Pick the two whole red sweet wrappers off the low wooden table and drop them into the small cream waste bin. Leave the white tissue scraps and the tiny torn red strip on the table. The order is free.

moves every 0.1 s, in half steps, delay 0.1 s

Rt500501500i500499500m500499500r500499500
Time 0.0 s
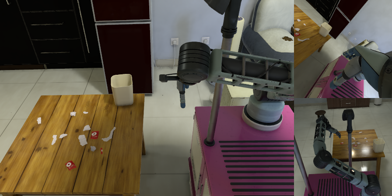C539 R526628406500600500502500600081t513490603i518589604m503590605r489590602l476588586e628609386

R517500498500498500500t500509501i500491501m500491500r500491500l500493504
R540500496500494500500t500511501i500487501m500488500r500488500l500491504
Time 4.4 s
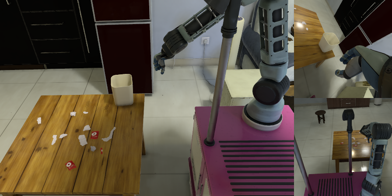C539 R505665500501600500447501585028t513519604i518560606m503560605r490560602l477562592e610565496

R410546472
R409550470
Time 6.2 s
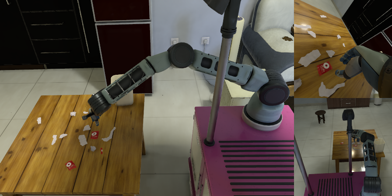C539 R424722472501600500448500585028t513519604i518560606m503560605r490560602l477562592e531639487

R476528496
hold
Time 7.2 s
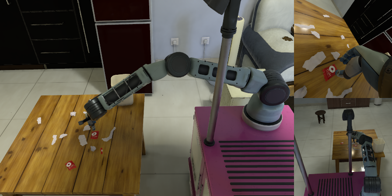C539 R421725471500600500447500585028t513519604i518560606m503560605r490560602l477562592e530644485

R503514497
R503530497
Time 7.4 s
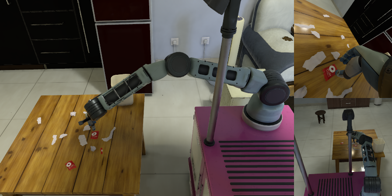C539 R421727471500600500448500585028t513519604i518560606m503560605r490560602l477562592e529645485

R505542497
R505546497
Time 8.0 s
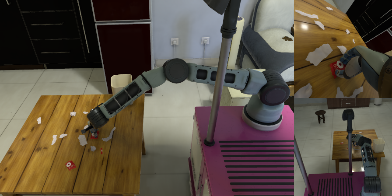C539 R421739471500600500448500585028t513519604i518559605m503559605r490560602l477562592e528651484

R502512499
Rm500501500
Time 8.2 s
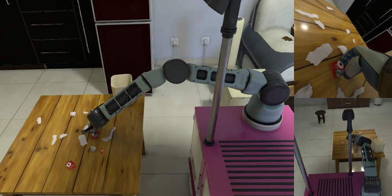C539 R421739471500600500448500585028t512519604i517559605m503559605r490560602l477562592e528651483

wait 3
R502510499t500504500i500496500m500496500r500495500l500496500
Ri500495500l500495500
Rm500495500r500495500l500495500
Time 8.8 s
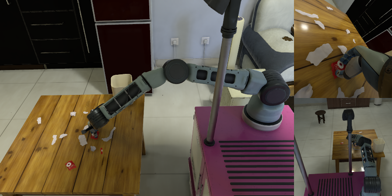C539 R421739471500600500448500585027t512519604i517559605m503558605r490558602l477560592e528652483

R504510499t500505500i500494500m500495500r500494500l500495500
Ri500494500m500495500r500495500l500495500
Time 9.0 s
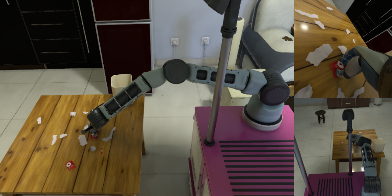C539 R421739471500600500448500585023t512521604i517557606m503556605r490555602l477557592e528651483

Rt500504500i500493499m500495500r500494500l500495500
Rt500504500i500492499m500495500r500494500l500495500
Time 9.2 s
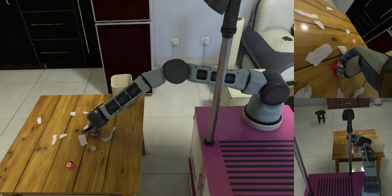C539 R421739471499600500448499585019t512523604i518556606m503553605r490551602l477553592e528651483

Rt500504500i500492499m500494500r500494500l500495500
Rt500504500m500495500r500494500l500495500
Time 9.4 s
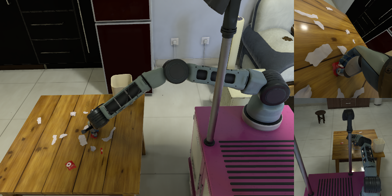C539 R421739471499600500448499585014t513525604i517553606m503550605r490548603l476551592e528651483

Rt500505500i500493499m500495500r500494500l500495500
Rt500506500i500493500m500495500r500494500l501495500
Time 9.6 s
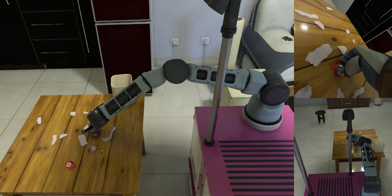C539 R421739471500600500448500585011t512525605i517551606m503547605r489544603l476547592e528651483

Rt500506500i500493500m500495500r500495499l501495500
Rt500507499i500493499m500494499l501495500
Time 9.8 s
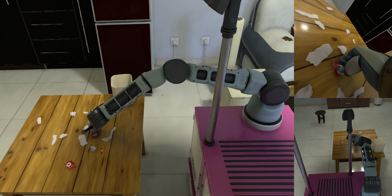C539 R421739471500600500448500585007t512527605i518548606m503545606r489541603l477544592e528651484

Rt500509499i500492497m500494499l500496500
Rt501506498i500496498m500499499r500499500
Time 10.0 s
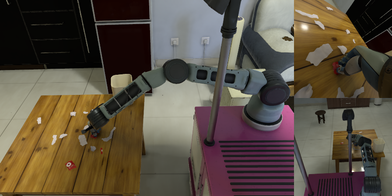C539 R421739470500600500447500585003t512528605i518544606m503542606r489539602l477542592e528651483

Rt501511497i500495499m500498499
Rt502515495i499493498m500497498
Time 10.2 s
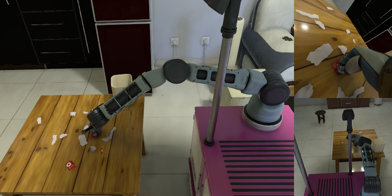C539 R421739470500600500447500585000t512529605i518542605m503542605r489539602l477540592e528651483

Rt502516495
R501508502
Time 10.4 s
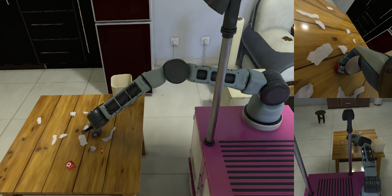C539 R421739470500600500447500585000t512530605i518541605m503541605r489538602l477540592e528651484

R501494502
R501478502i500493497
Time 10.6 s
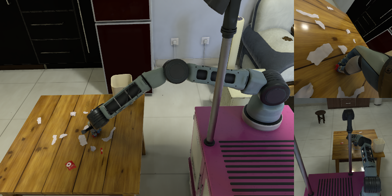C539 R421739470500600500447501585000t512531605i517541605m503541605r489538602l477540592e528651484

R502454501m501497499e506476510
R502436499
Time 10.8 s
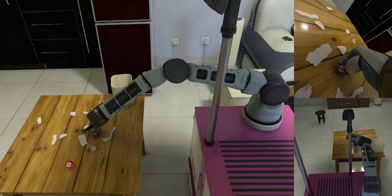C539 R421737471500600500447500585000t512532604i518541605m503540605r489538602l477540592e528649484

R502430501
R501436498i498493497
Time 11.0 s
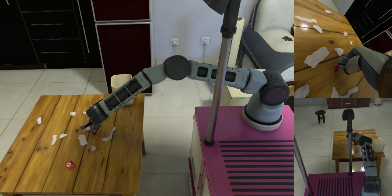C539 R421729471500600500447500585000t512533604i519541605m504540605r489538602l477540592e529645485

R500458500
R502486499
